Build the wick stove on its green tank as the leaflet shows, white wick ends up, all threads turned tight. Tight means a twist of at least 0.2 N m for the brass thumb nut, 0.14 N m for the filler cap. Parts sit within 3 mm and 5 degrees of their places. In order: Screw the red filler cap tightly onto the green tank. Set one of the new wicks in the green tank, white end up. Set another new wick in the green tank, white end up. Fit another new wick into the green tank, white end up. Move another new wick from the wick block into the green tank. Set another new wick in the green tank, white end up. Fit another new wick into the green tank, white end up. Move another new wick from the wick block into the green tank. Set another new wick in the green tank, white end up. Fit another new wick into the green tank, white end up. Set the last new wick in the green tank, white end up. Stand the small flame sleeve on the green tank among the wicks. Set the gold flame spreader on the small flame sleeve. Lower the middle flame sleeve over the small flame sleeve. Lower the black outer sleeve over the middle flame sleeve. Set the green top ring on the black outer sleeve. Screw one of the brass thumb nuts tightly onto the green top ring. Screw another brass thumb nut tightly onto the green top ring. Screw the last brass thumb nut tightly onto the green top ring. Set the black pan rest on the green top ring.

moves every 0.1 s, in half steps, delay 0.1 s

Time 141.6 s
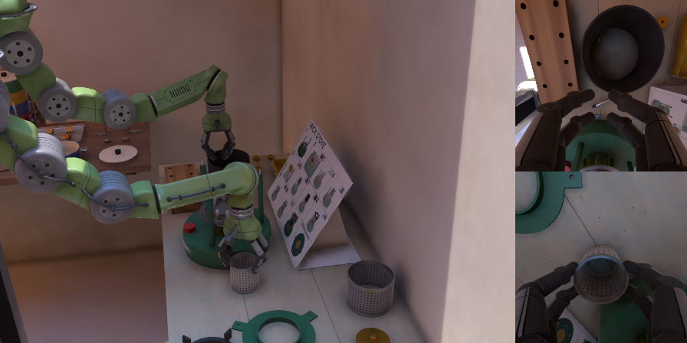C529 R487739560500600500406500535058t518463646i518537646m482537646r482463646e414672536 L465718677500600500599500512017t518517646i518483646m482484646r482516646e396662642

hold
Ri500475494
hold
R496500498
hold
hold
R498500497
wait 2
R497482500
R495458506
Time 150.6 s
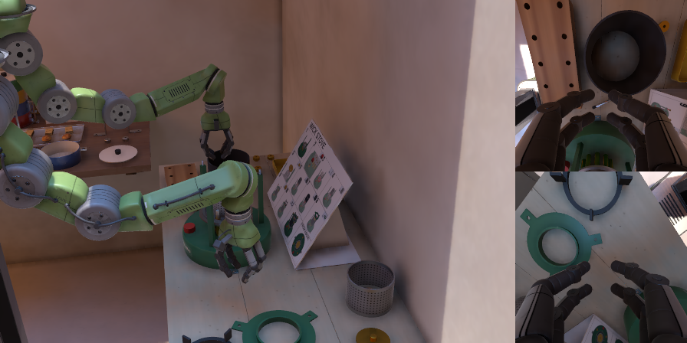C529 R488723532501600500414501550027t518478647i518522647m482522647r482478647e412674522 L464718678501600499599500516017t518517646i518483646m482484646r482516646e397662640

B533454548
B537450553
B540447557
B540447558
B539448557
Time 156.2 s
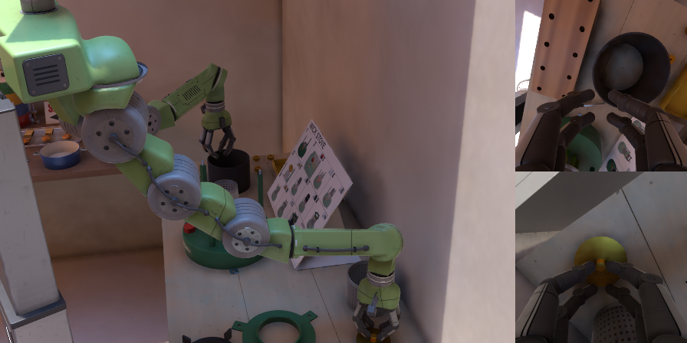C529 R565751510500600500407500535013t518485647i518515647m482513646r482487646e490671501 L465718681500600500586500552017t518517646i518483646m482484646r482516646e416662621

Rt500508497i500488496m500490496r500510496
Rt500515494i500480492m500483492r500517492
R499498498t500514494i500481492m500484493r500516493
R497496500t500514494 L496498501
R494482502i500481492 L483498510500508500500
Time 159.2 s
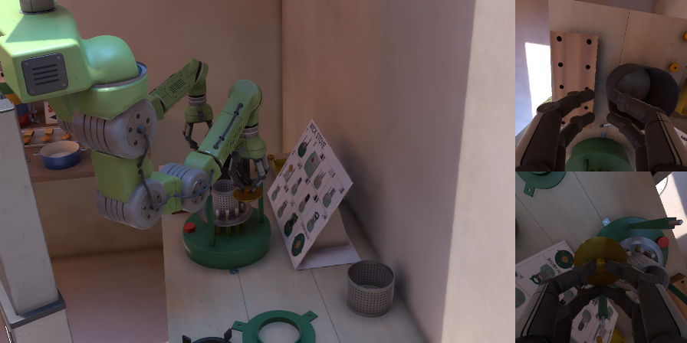C529 R490699596500600499406501535009t518487646i518512646m482506643r482494643e456665532 L449718694501600500596499527017t518517646i518483646m482484646r482516646e410659627

R434492573
R440498564
R457506543
R476512522
R490510507
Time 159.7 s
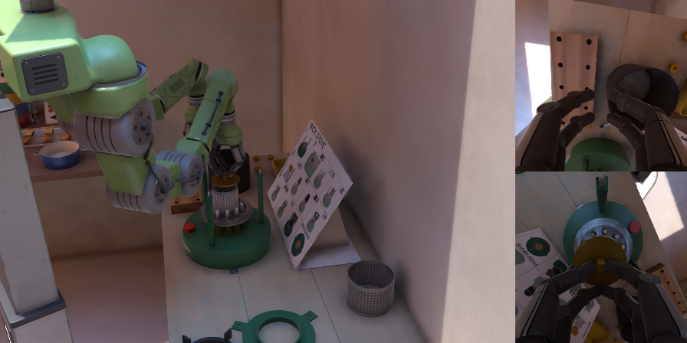C529 R476699613500600499407501536009t518487646i518512646m482506643r482494643e452663544 L449718694501600500596499527017t518517646i518483646m482484646r482516646e410659627

hold
hold
Rt500513495i500480491
hold
hold
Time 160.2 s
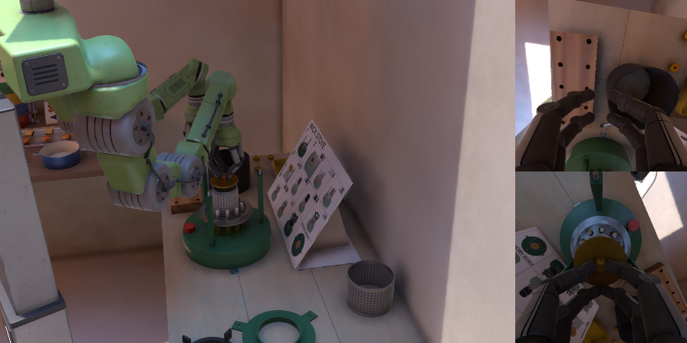C529 R475700614500600500407500535009t518487646i518512646m482506643r482494643e452664545 L450718694501600500596499527017t518517646i518483646m482484646r482516646e410659627

R500504493
R501512492
R501518492
R501516494
Re499498498 Le502500503
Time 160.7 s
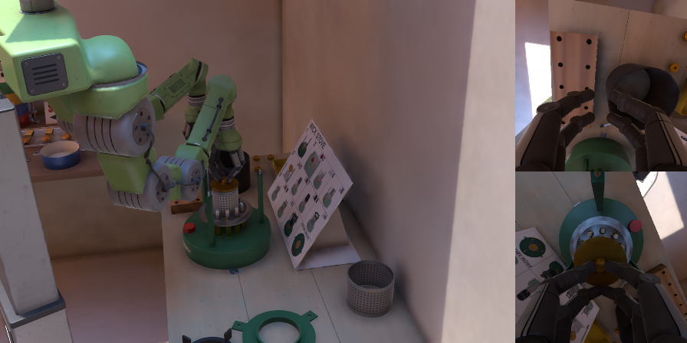C529 R475703613500600500407500535009t518487646i518512646m482506643r482494643e452666544 L450718694501600500596499527017t518517646i518483646m482484646r482516646e410659627

hold
R498498497
hold
Rt500510496i500485494m500491496r500509496
R500500497t500504499i500495498m500497499r500503499
Rt500499500i500501500m500501500r500499500
Rt500499500i500501500m500501500r500499500
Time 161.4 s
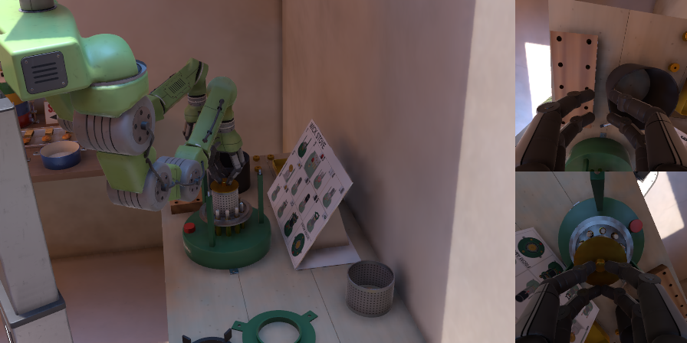C529 R475704613500600500406500535011t519486647i518513646m482506644r482494644e451666544 L449718694501600500596499527017t518517646i518483646m482484646r482516646e410660627

R499498496t500498500i500501500m500502500r500498500
R499480496t500498500i500502500m500502500r500498500
R501460494
R512444486t500493500i500507500m500510501r500490501
R530442473t500488500i500512500m500517502r500483502
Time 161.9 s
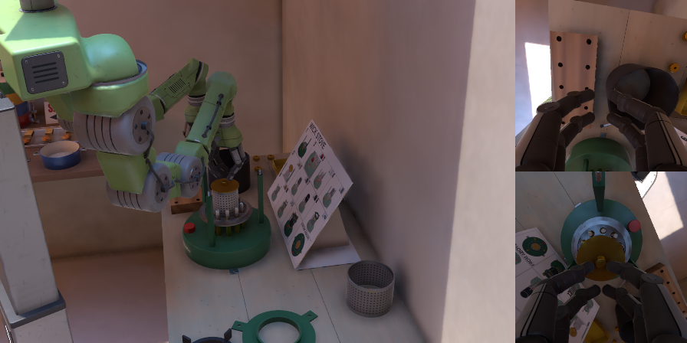C529 R476699613500600500406500535017t518483647i518516646m482509644r482491644e452664544 L450718694501600500596499527017t518517646i518483646m482484646r482516646e410660627

R551462458t500484500i500517500m500522502r500478502
R570490444t500483500i500519500m500522502r500478502
R583508434t500482500i500519500m500522501r500478501
R588510431t500482499i500519500m500521500r500479500
R590512430t500482500i500519500m500520500r500480500
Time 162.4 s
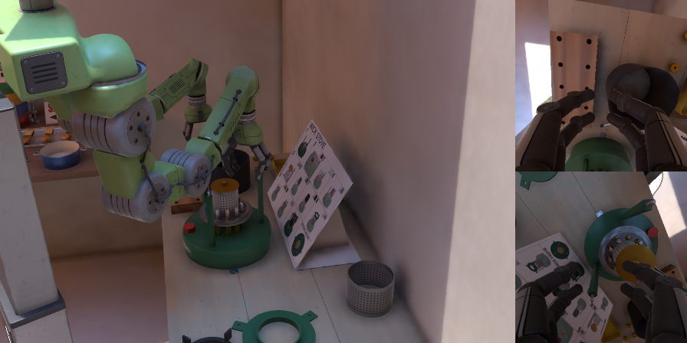C529 R492694600500600500406500535066t518458647i518540647m482539647r482461647e457659538 L450718694501600500596499527017t518517646i518483646m482484646r482516646e410660627

R589512428t500482500i500519500m500519500r500481500
R589510428t500483500i500519500m500519500r500481500
R591510428t500485500i500517500m500517500r500483500
R590514430i500511499m500511499r500489499
R590518430
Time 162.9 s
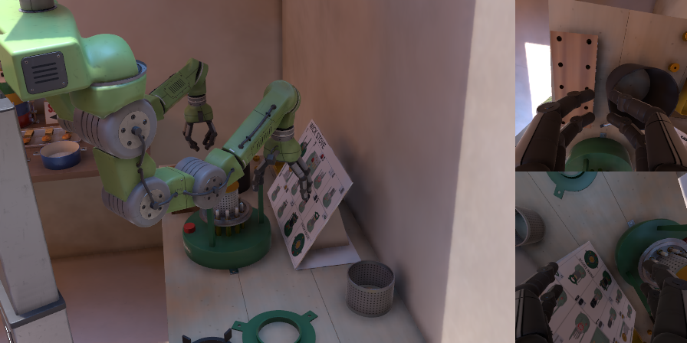C529 R516697582500600500406500535122t519431647i518569647m482569647r482431647e466660529 L449718694501600500596499527017t518517646i518483646m482484646r482516646e410660627

R588524431
R587534432i500501500m500501500r500499500
R583544434
R579550435
R577552436
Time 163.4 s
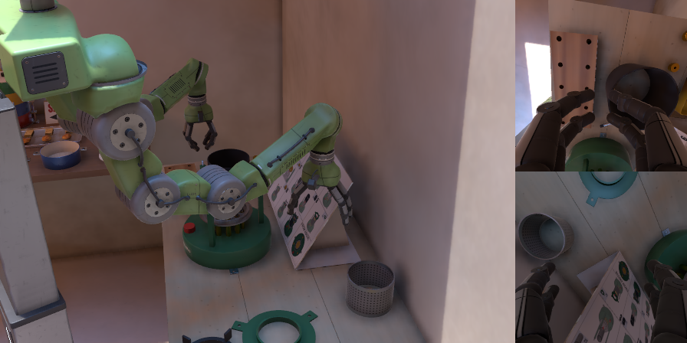C529 R541707564499600500406499535126t519429647i518572646m482572647r482428647e478664522 L450718694501600500596499527017t518517646i518483646m482484646r482516646e410660627

R578552438
R578552438
R578552438
R575552440
R570548447
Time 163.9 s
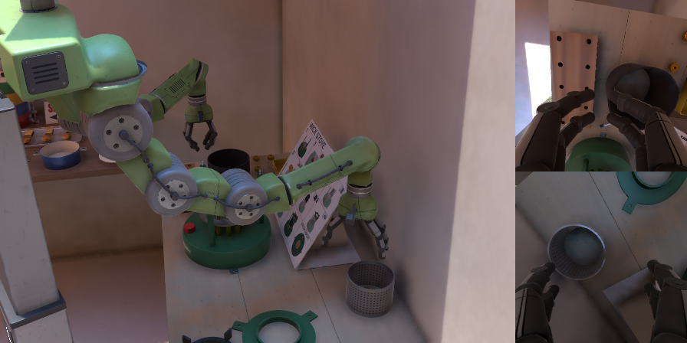C529 R560720549499600500406499535126t519429647i518572647m482572647r482428647e488663518 L450718694501600500596499527017t518517646i518483646m482484646r482516646e410660627

R547542463
R525536480
R506522491
hold
hold
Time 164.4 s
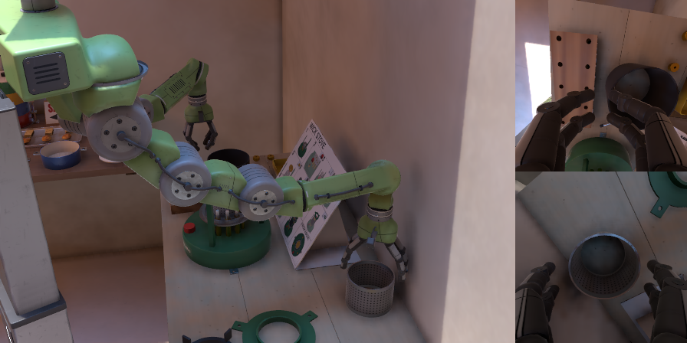C529 R569729542499600500406499535126t519429647i518572647m482572647r482428647e496659516 L450718694501600500596499527017t518517646i518483646m482484646r482516646e410660627

hold
hold
L499498498
R494504499
R489510495
R486516495
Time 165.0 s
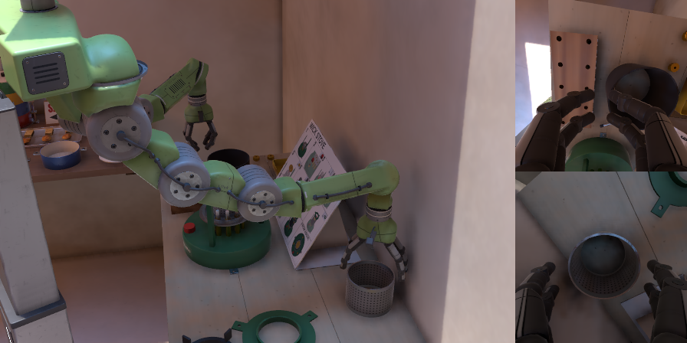C529 R568730542500600500406500535126t519429647i518572647m482572647r482428647e496659516 L450718694501600500596500527017t518517646i518483646m482484646r482516646e410660627

R492520496
R496522498
R499522498
R499518498t500505499i500494500m500494500r500506500
R499510498t500510499i500489500m500489500r500511500
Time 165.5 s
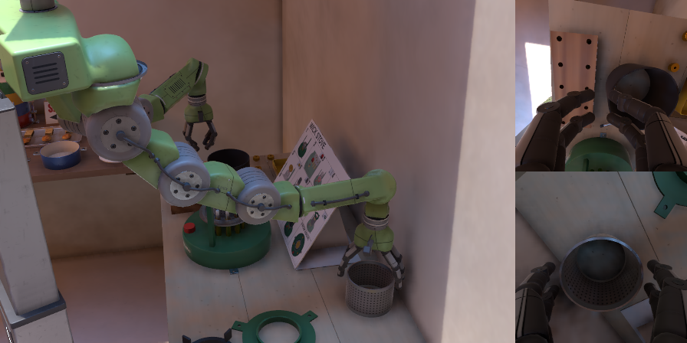C529 R567736542500600500406500535126t519429647i518572647m482572647r482428647e495661516 L450718694501600500596499527017t518517646i518483646m482484646r482516646e410660627

R496504498t500511500i500488500m500488500r500512500
R496502498t500501501i500497501m500497501r500503501
Rt500505502i500489503m500490503r500511503
Rt500514502i500477503m500477503r500523503
Rt500519502i500471502m500471502r500530502
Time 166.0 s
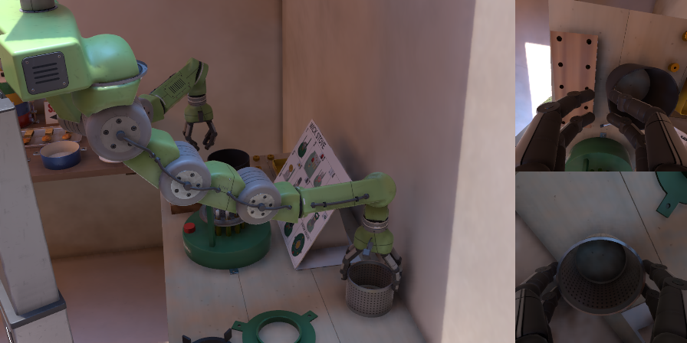C529 R567737542500600500407500536108t519437648i518562648m482561648r482438648e495661516 L449718694501600500596499527017t518517646i518483646m482484646r482516646e410660627

R499500498
hold
hold
hold
R496488498
R492478503
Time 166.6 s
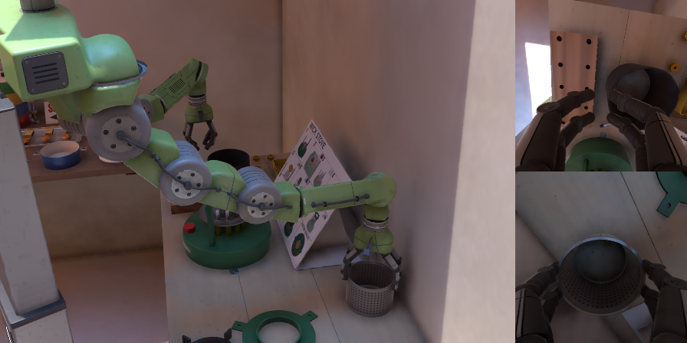C529 R567737542500600500407500535106t519438648i518561648m482561648r482439648e495661516 L450718694501600500596499527017t518517646i518483646m482484646r482516646e410660627

R484470519
R470470534
R463468547
R458468551
R465474543
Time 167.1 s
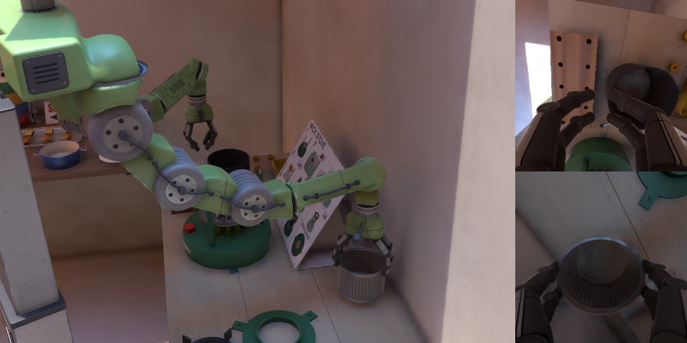C529 R561730550500600500406500535106t519438648i518561648m482561648r482439648e491663518 L450718694501600500596499527017t518517646i518483646m482484646r482516646e410660627

R477482529
R489490513
R494496502
hold
hold
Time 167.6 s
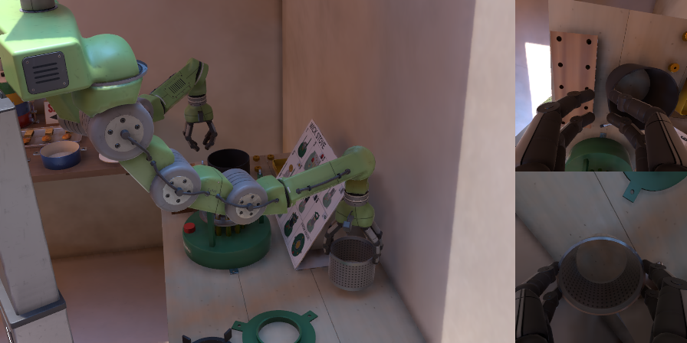C529 R557727556500600500407500535106t519438648i518561648m482561648r482439648e488664521 L450718694501600500596500527017t518517646i518483646m482484646r482516646e410660627

hold
B498505496
R499498498 B495513490
B492524482
L491500501500500500500 B489533475
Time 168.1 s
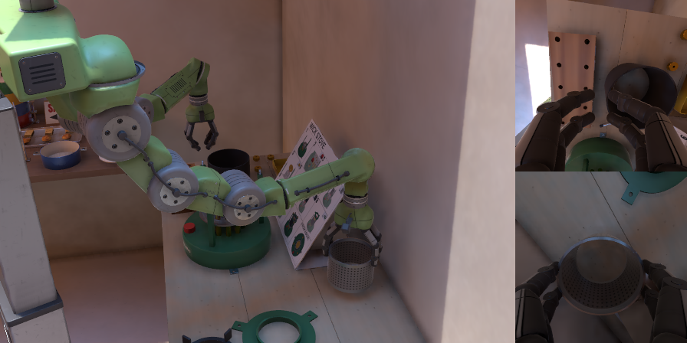C529 R556728554500600500407500537106t519438648i518561648m482561648r482439648e486664521 L451717694500600500597500525017t518517646i518483646m482484646r482516646e409660628

B486542469
B483549464
B482555459
B481559455
B480562453
